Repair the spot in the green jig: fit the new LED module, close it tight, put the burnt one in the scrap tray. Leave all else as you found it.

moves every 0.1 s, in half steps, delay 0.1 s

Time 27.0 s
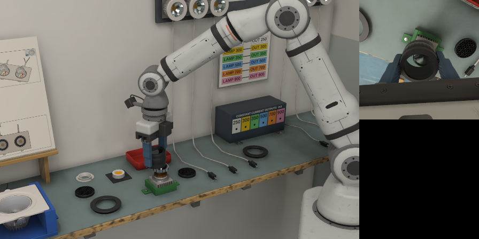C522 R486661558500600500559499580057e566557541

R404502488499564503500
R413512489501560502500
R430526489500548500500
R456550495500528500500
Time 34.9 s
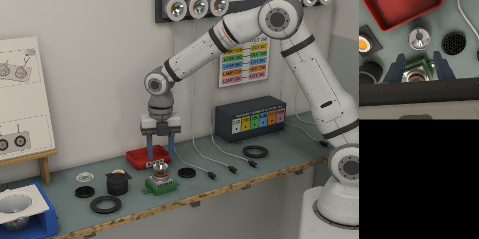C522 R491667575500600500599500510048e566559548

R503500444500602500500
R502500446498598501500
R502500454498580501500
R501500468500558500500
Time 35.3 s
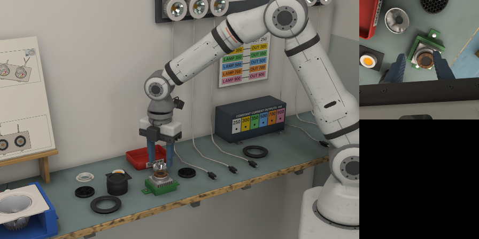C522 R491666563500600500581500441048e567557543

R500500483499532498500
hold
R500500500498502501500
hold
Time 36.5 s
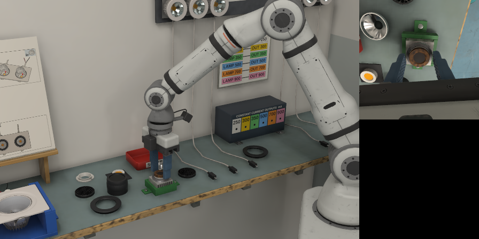C522 R491672559500600500561500421042e565558542

R500500500500500500465
hold
R500498500
R500490500
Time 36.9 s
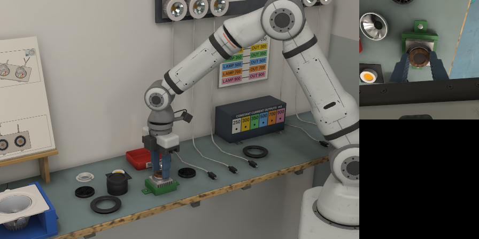C522 R491672559500600500561500421035e565558542

R501480502
R499474509500510500500
R495476521500524500500
R489486545500550500500
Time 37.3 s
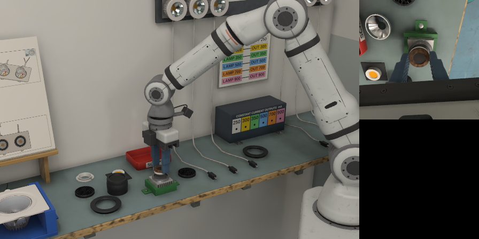C522 R491668560500600500557500418035e567557542

R486494565500574500500
R481500575500588500500
R480500578502594499500
R480500580502596499500
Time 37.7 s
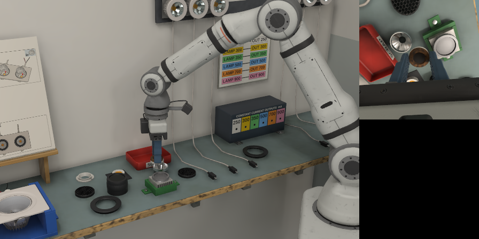C522 R488666574500600500505500400035e564559547

R483500581500594500500
R483500576500592500500
R483500570500584500500
R487500552500564500500
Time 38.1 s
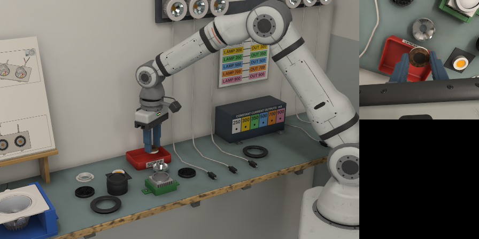C522 R484666591500600500440500420035e560564555

R493500532501540502500
R497498516503520501500
hold
hold
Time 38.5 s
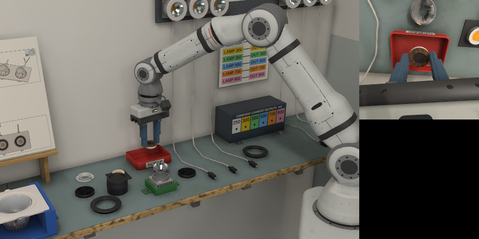C522 R483666597500600500421500438035e558567559

hold
R501506497
R503518497
R503534497
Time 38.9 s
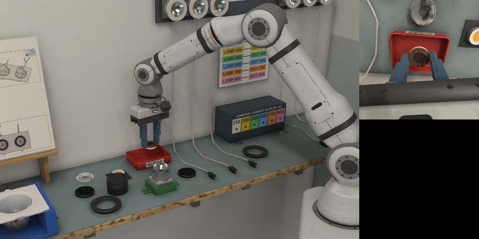C522 R483668597500600500421500438035e558567559

R501544497
R500546500
R500540500
R500528500
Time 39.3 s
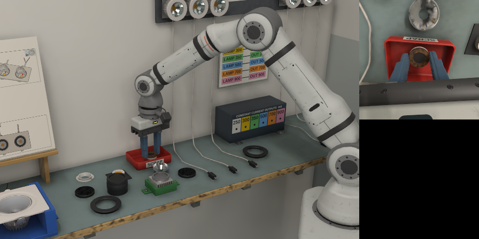C522 R483677597500600500422500438035e555569560

R500518500
hold
hold
hold
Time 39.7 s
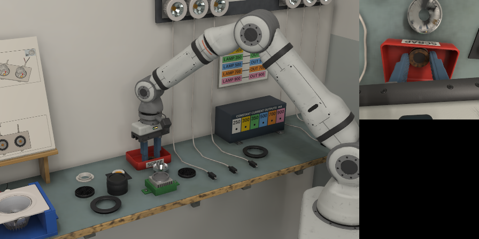C522 R483680597500600500422500438035e553571561

R502500499500500500510
R502500499500500500509
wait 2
R500500500
hold
R500492500
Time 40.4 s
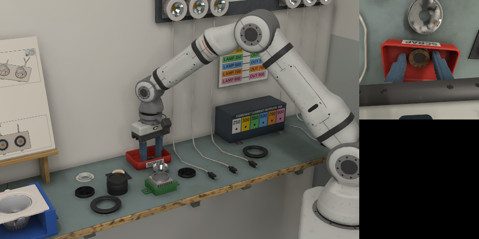C522 R483680597500600500422500438045e554571561

R500480500
R497462499
R494444496
R480444482500500500512
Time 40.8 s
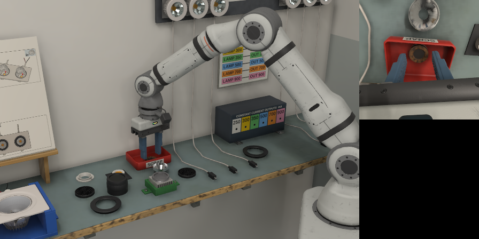C522 R483675596500600500422500438044e555569560

R460464461
R439486444
R425498430
R425500430
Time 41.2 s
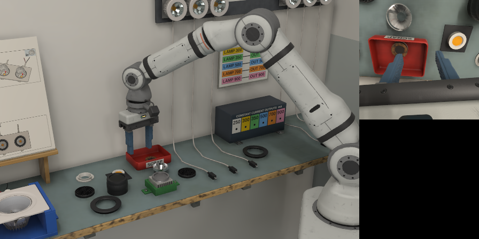C522 R473668587500600500422500438056e553569556

R434500437
R452504456
R471512474
R490514489
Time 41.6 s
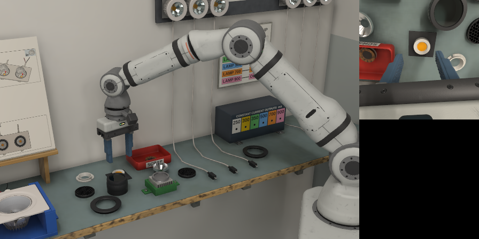C522 R460669576500600501422501438056e545575551

hold
hold
hold
hold
R500510500500502500494
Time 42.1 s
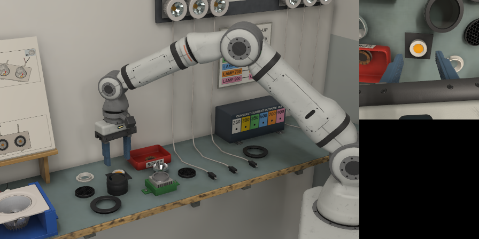C522 R460670575500600500422500438056e543577551

R501522502
R503536501
R503544501
R503536501
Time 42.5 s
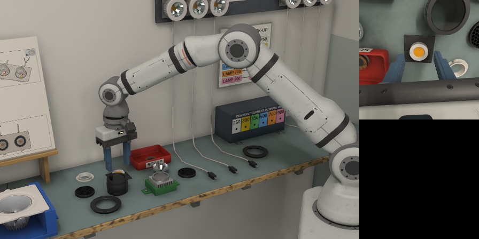C522 R460676575500600500421500439050e542578551

R503524501500500500460
R500510500500500500460
R500504500500500500460
R500500500
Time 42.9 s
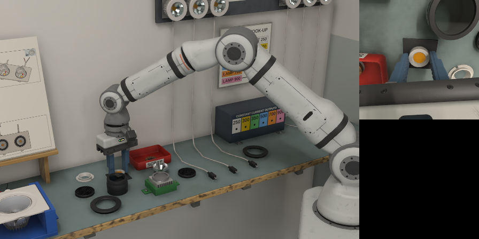C522 R460680575500600500421500439035e540580552

R502498499
R500490500
R500476500
R502454499
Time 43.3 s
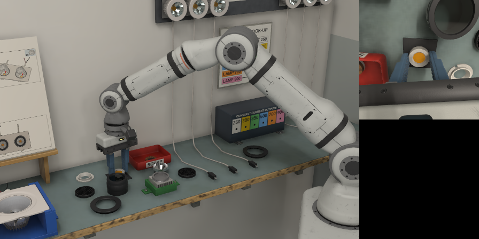C522 R460679575500600500421500439035e541580552

R506440498500496500500
R521446488500476500500
R537462480500452500500
R552480472500428500500
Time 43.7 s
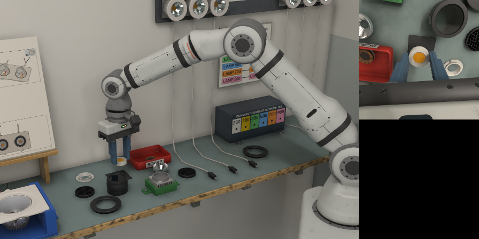C522 R463668574500600500429500430035e545575550

R560492472499414498500
R562498471499408498500
R561500469500406500500
R562500466500406500500
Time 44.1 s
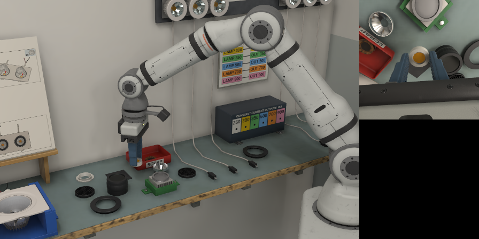C522 R475667567500600500485500401035e554566547

R561498469500406500500
R557498470499410498500
R552502474499422498500
R534508483500450500500
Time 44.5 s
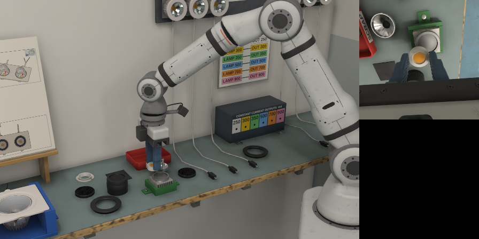C522 R488667561500600500550500413035e564559543

R516512492500476500500
R506510498
R502504499
hold
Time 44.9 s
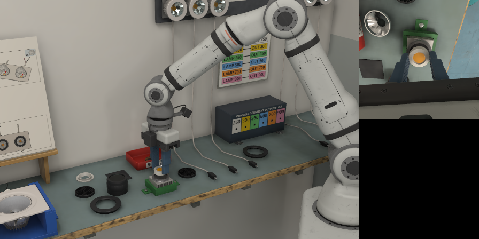C522 R491669559500600500564500423035e567557542

hold
R500506500
R500512500
R500516500
R500514500
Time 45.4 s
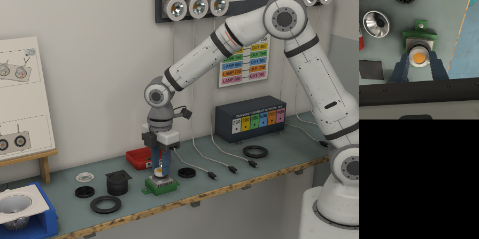C522 R491670559500600500564500423035e566557542

R500508500
R500502500
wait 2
R500502500500500500511
hold
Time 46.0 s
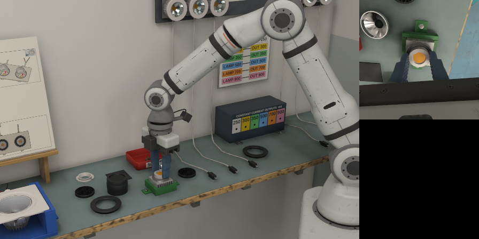C522 R491672559500600500564500423035e565558542

hold
hold
hold
hold
R500494500
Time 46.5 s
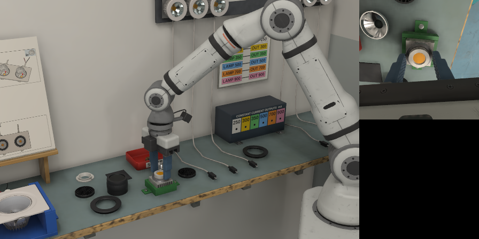C522 R491672559500600500564500423046e565558542

R500484500
R499478509500488500514
R499478526500466500500
R499484543500442500500
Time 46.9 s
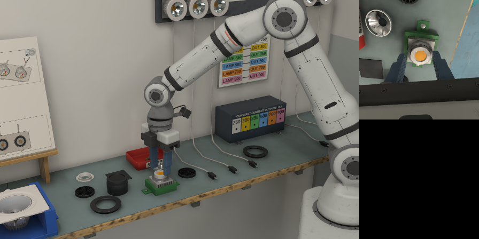C522 R491669560500600500569500427046e566557542

R500492553500424500500
R497498556500412500500
R498502558500408500500
R497504556501414502500
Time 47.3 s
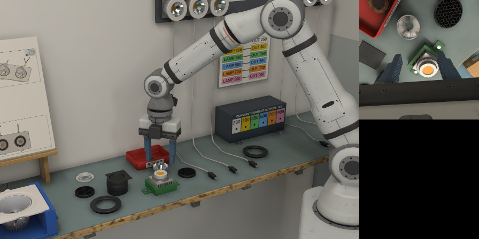C522 R491667572500600499597500476060e566558546

R500508551501424502500
R499514539502446499500
R499520520502474499500
R500516506
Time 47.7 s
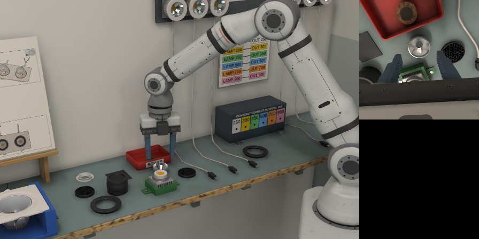C522 R491670581500600500597500524060e564560551

R503508501
hold
hold
hold
R500508500
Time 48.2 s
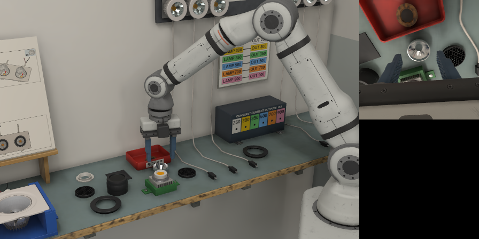C522 R491671582500600500597500525060e563561552

R497518499
R497530499
R500536500
R500530500
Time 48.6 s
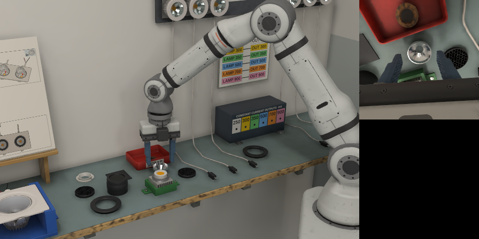C522 R490675581500600500597500525060e561562552

R500520500
hold
hold
R500500500500500500460
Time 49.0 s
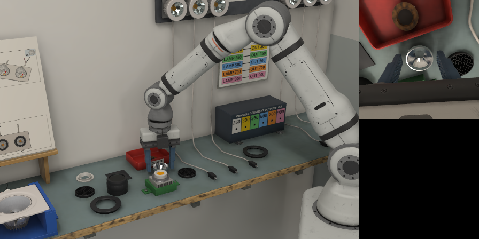C522 R490680581500600500597500525060e559564553

R500500500500500500460
R500500500500500500460
R502500499500500500460
R502500499500500500460
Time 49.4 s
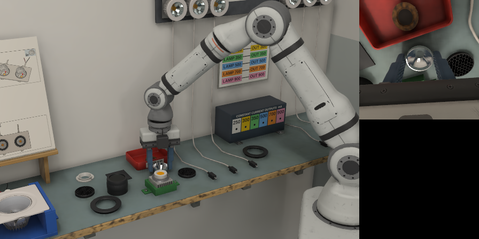C522 R490680581500600500597500525044e559564553

R500500500500500500490
R500498500500500500490
R500490500500500500490
R500478500
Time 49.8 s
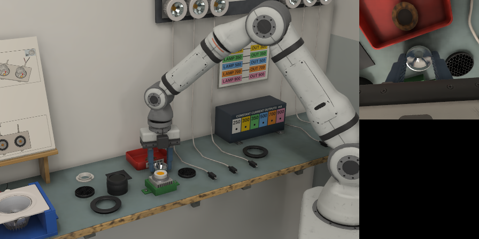C522 R491680581500600500597500525043e559564553

R500458500
R499442498
R501440487
R502450471500498500500
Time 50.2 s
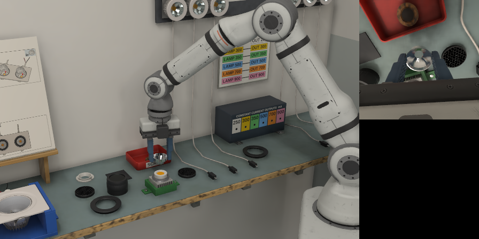C522 R490670581500600500597500525043e563561552

R502472446500496500500
R503490427500494500500
R503498422500494500500
R504500430497494499500
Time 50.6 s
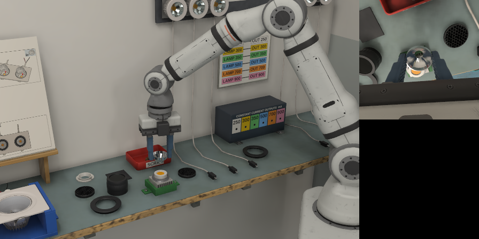C522 R491665569500600501596500528043e567557546

R501500451497496499500
R502502470500498500500
R501500485
hold
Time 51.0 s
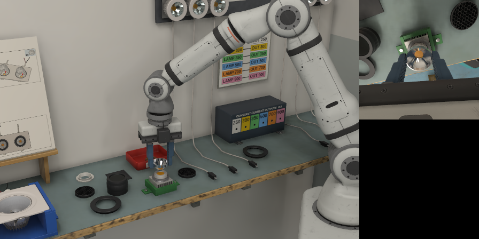C522 R491665559500600500595500530043e568556541

hold
hold
R501506502
R501514502
R501516502
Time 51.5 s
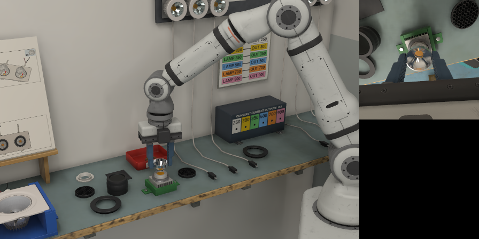C522 R491665559500600500595500530043e568556541

R502514499
R502508499
hold
hold
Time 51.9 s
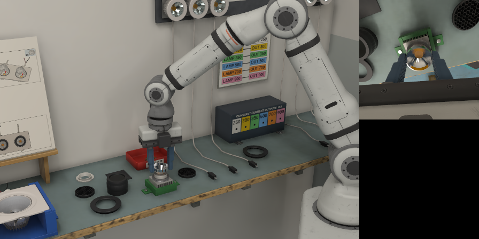C522 R491668559500600500595500530043e567557542

R500500500500498500513
hold
hold
hold
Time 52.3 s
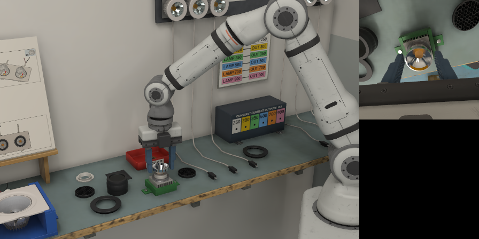C522 R491668559500600500595500531056e567557542

R500494500
R500484500
R494472500
R482466498
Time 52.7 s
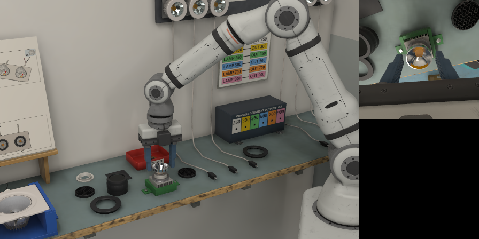C522 R491666559500600500595500531056e567557541

R459472494500498500518
R435488490500496500500
R413498489500496500500
R402502489500494500500
